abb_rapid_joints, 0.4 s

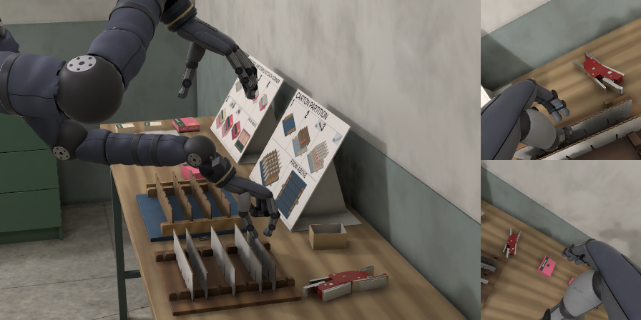R joints 87 27 -66 104 -123 101 -113, 558 -69 463, 0 0 -100, 100 0 0, 96, tips 15 -12 123, 21 106 124, 4 106 125, -13 107 122, -28 104 102. L joints 28 16 -28 73 13 -50 40, 659 166 89, 13 -24 -96, -98 -19 -8, 13, tips 15 -33 125, 23 -61 125, 6 -61 125, -10 -40 66, -21 -39 60. Torso joints 854. Base. Camera 509 -1454 789, 6 95 -31, 100 -7 -1
T_ROB_R: MoveAbsJ [87.2,27.0,-66.0,104.4,-123.4,100.8,-113.5], vmax, fine, tool0;
T_ROB_R: g_MoveTo 96.0;
T_ROB_R: Set_thumb [14.9,-12.0,123.1];
T_ROB_R: Set_index [21.1,105.6,124.2];
T_ROB_R: Set_middle [3.9,106.3,125.3];
T_ROB_R: Set_ring [-12.6,106.7,121.6];
T_ROB_R: Set_little [-28.2,104.4,102.2];
T_ROB_L: MoveAbsJ [27.8,16.0,-27.8,73.2,12.7,-49.9,40.4], vmax, fine, tool0;
T_ROB_L: g_MoveTo 13.0;
T_ROB_L: Set_thumb [14.8,-32.9,124.6];
T_ROB_L: Set_index [23.5,-61.1,125.4];
T_ROB_L: Set_middle [5.9,-60.8,125.0];
T_ROB_L: Set_ring [-9.8,-40.1,65.9];
T_ROB_L: Set_little [-21.1,-38.6,59.9];
Set_torso [854.1];
Set_base [0.0,0.0,0.0];

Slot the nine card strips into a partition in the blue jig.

T_ROB_L: MoveAbsJ [27.2,15.3,-27.9,70.3,12.2,-46.7,40.2], vmax, fine, tool0;
T_ROB_L: g_MoveTo 13.7;
T_ROB_L: Set_thumb [14.8,-32.3,124.7];
T_ROB_L: Set_index [23.4,-61.1,125.4];
T_ROB_L: Set_middle [5.9,-60.7,125.0];
T_ROB_L: Set_ring [-9.9,-40.1,65.7];
T_ROB_L: Set_little [-21.3,-39.1,59.7];
Set_base [0.1,0.0,0.0];
